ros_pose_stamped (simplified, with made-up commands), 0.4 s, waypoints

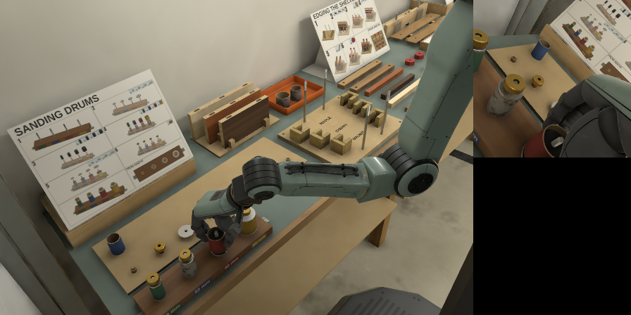R 394 407 75, 2 0 -100, 95 31 2, 37, tips 20 27 148, 30 84 150, 8 84 150, -14 51 67. Base. Camera -126 736 815, 60 -49 -63, -68 -72 -9
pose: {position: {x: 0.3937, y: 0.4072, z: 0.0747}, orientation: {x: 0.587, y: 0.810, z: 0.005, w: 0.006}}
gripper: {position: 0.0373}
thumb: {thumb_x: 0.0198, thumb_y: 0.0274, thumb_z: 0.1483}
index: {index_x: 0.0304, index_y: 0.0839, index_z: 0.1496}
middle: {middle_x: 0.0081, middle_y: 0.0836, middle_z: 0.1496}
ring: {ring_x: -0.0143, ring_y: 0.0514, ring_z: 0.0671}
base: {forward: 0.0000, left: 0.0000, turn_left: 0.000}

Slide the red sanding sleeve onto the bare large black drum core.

pose: {position: {x: 0.3933, y: 0.4065, z: 0.0656}, orientation: {x: 0.587, y: 0.810, z: 0.006, w: 0.006}}
gripper: {position: 0.0228}
thumb: {thumb_x: 0.0197, thumb_y: 0.0370, thumb_z: 0.1464}
index: {index_x: 0.0298, index_y: 0.0797, index_z: 0.1489}
middle: {middle_x: 0.0080, middle_y: 0.0787, middle_z: 0.1486}
ring: {ring_x: -0.0143, ring_y: 0.0514, ring_z: 0.0670}
